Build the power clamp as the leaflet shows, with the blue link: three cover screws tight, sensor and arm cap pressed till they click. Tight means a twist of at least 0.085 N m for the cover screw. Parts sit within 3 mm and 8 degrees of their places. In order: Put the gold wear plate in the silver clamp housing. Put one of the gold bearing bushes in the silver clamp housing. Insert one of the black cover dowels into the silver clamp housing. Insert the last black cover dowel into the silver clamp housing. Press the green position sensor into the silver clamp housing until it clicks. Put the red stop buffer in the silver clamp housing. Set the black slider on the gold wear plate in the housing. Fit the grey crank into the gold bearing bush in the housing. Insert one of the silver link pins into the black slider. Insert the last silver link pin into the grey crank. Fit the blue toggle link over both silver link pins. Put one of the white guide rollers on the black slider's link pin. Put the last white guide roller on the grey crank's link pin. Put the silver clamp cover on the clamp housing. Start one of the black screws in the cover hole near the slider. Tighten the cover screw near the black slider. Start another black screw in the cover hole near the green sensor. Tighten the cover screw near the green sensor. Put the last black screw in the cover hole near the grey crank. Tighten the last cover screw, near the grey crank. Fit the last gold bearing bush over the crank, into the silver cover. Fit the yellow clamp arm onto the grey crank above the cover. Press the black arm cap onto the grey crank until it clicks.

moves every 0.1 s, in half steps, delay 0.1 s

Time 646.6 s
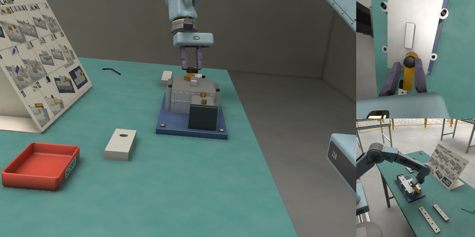C518 R512551521513592462405501470037e573471511

R499464498
R506436499507500503500
R514416501515500505522
R524412502523500507500
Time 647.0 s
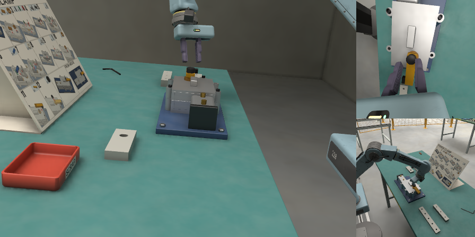C518 R512544521512592463405500470028e575467509

R531426505529500510500
R536444506532500511500
R535458505532500511500
R529470506528500509500
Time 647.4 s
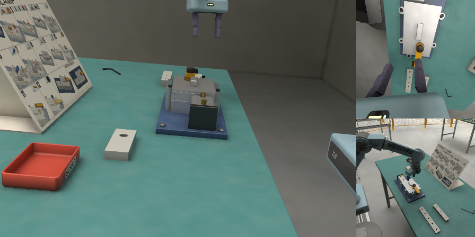C518 R519527521505598483404500470050e587454498

R523480503523500507500
R514490503514500503500
hold
hold
